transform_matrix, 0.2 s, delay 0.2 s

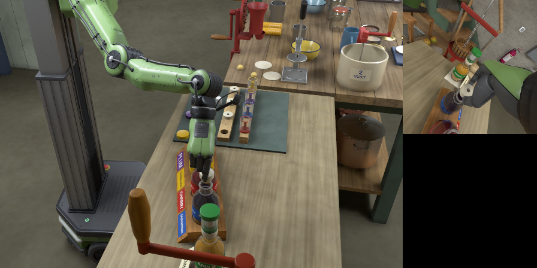R 490 -685 206, 0 0 -100, -8 -100 0, 18, tips 15 24 124, 15 69 125, 7 44 63, -10 42 56. Base. Camera 526 -1524 941, -5 81 -59, 100 5 -1
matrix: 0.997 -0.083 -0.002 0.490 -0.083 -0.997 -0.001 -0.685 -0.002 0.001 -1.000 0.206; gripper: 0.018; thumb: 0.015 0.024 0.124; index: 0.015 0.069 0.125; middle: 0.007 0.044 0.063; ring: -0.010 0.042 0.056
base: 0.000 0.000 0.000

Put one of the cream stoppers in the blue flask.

matrix: 0.996 -0.091 -0.002 0.487 -0.091 -0.996 -0.001 -0.684 -0.002 0.001 -1.000 0.197; gripper: 0.002; thumb: 0.016 0.037 0.121; index: 0.017 0.057 0.122
